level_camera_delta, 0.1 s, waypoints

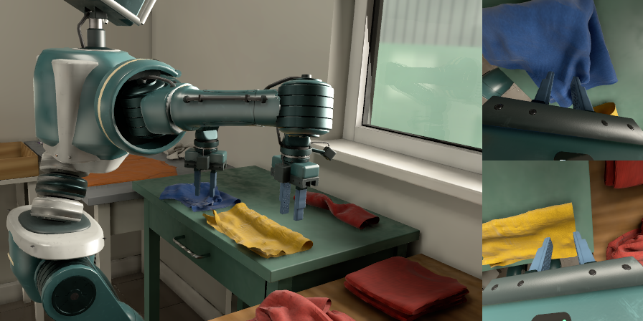R 130 381 1089, 0 100 0, 56 0 -83, 38. L -84 438 1389, 0 100 0, 98 0 -18, 31. Base. Camera 1291, 1 24 97, 100 -4 0

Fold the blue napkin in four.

R500500500 L490492502500499500500 B500500500
